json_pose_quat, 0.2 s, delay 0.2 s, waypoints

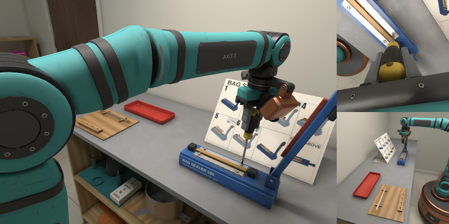R 568 -321 222, 1 1 -100, 68 -74 0, 31. Base. Camera -42 -281 518, 85 32 -42, 36 -93 2
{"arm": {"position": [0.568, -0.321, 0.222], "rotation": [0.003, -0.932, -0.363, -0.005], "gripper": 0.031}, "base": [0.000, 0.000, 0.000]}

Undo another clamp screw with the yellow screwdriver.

{"arm": {"position": [0.568, -0.321, 0.217], "rotation": [0.006, -0.823, -0.568, -0.005], "gripper": 0.000}, "base": [0.001, 0.001, 0.000]}
